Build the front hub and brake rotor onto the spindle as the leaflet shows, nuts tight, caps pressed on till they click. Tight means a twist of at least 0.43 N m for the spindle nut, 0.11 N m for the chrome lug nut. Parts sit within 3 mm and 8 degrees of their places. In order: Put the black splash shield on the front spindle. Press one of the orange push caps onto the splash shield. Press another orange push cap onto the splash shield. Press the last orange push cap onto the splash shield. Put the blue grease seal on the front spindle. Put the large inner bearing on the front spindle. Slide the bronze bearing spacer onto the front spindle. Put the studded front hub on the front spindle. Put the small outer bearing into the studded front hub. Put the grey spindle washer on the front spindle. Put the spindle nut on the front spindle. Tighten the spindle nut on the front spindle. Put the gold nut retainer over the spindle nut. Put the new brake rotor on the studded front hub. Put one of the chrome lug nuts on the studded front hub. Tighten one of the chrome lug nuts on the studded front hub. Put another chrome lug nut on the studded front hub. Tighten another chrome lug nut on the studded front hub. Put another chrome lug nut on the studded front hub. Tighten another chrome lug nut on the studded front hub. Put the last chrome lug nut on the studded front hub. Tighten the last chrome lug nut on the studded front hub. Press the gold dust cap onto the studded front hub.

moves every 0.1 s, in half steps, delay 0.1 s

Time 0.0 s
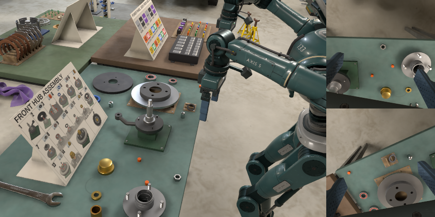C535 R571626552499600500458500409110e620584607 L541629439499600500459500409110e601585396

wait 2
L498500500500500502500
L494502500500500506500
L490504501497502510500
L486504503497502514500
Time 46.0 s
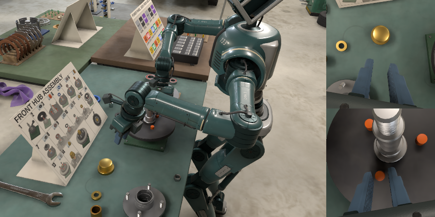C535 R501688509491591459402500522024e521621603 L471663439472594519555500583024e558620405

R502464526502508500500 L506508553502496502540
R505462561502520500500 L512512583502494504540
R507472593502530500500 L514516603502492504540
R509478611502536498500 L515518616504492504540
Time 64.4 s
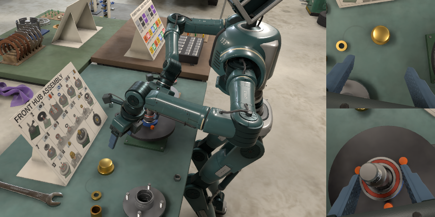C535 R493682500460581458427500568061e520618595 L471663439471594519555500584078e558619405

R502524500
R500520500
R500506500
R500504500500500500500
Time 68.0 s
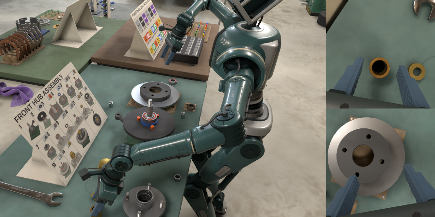C535 R510663597462592490476500597070e572606664 L455696397458591494488500599052e549622407

R520504610503520492500e590524529
R515504587503516492500
R511504561502512494500
R507502535
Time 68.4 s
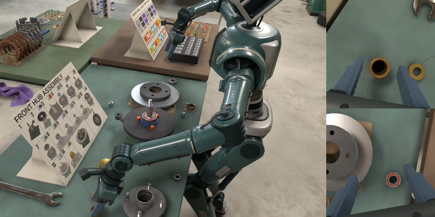C535 R514664616466594495488500599070e587611669 L455696397458591494488500599052e549622407

hold
hold
hold
L500514502
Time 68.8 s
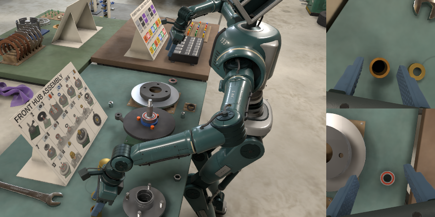C535 R514664617466594496488500599070e588611669 L455696397458591494488500599052e549622407

L500526502
L500534500
L500532498
L500530500
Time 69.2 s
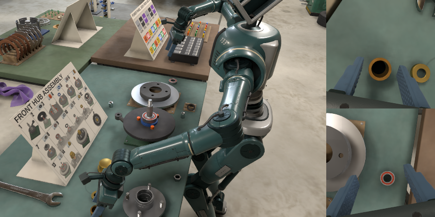C535 R514664617466594496488500599070e588611669 L455702397458591494488501599052e547623408

L500528502
L500518500
hold
hold
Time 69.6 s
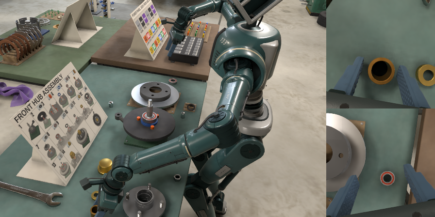C535 R514664617466594496488500599070e588611669 L455707397458591494488501599052e545624408

L500498500500500500470
hold
hold
hold
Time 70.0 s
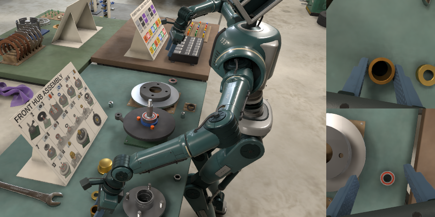C535 R514664617466594496488500599070e588611669 L455706397458591494488501599034e545624408

hold
hold
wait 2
L500480504
L501458508500502500500
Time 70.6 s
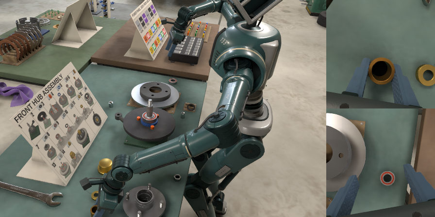C535 R514664617466594496488500599070e588611669 L455705398458591494488501599033e546624408

L508444525500510500500
L517444545502518500500
L524446572502528500500
L533452593500536500500
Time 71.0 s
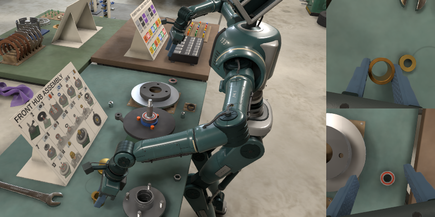C535 R514664617466594496488500599070e588611669 L458694407458591500500500600033e553620406

L536454603500540500500
L536456603502540500500e531498492
L536456605502540500500e525500494
L538456605502540498500e514500497
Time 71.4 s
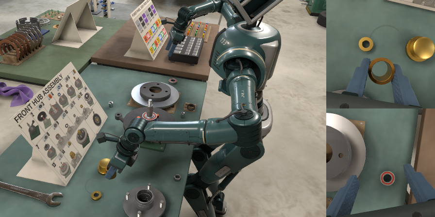C535 R514664617466594496488500599070e588611669 L465685426459590510525501597033e559619405

L538454603502540498500e508500499
L538456603500542500500
L538456603500542500500
L538454605502540498500
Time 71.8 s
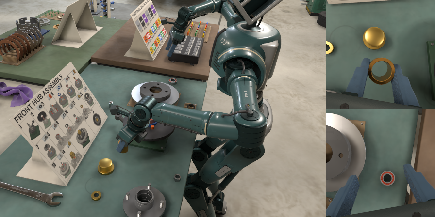C535 R514664617466594496488500599070e588611669 L473676448464591521553501585033e561619404

L536456603502540498500
L538456603502540500500
L538456601502540500500
L538454601500540498500
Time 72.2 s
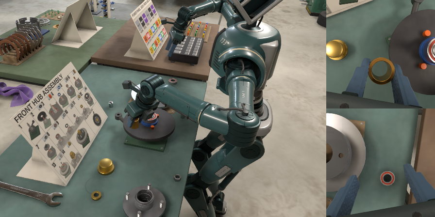C535 R514664617466594496488500599070e588611669 L483665472473591533577500563033e554619406

L538454601500540498500
L538456601502538500500
L537462593502536500500e434494527
Re502496500 L532472581500534500500e438490527
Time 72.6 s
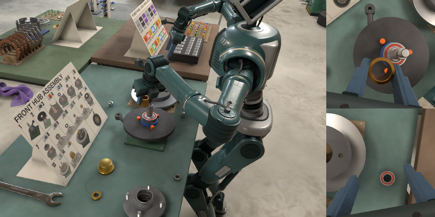C535 R514664617466594496488500599070e588611669 L491656494483591539592500539033e540619410

L520498552500522500500
L510518525
L505516508502502498500
L502506502
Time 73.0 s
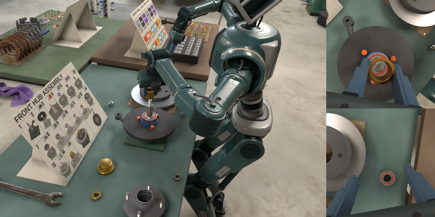C535 R514664617466594496488500599070e588611669 L494657501487591540596500530033e534619413

hold
hold
L500516498
L500532498498500502500
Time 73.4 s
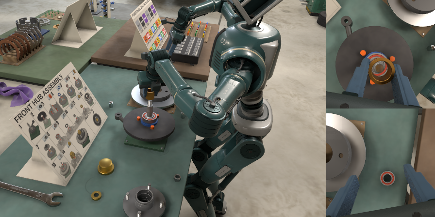C535 R514664617466594496488500599070e588611669 L494658501488591540596500529033e535619413

L502538500
L502532500
L502528500
L500522498
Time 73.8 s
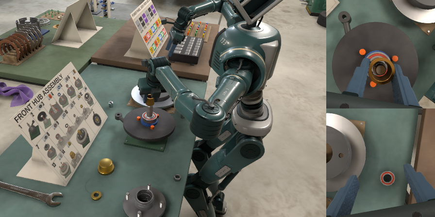C535 R514664617466594496488500599070e588611669 L494665501487591540596501529033e535620413

L500512500
L500504500
hold
hold
L500514500
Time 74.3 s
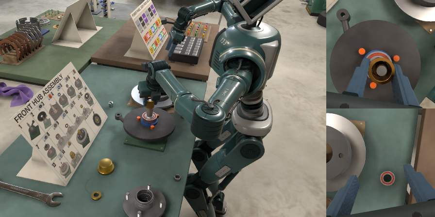C535 R514664617466594496488500599070e588611669 L494668501487591540596501529033e535621413

L500530500
L500538500
L500538500
L500538500
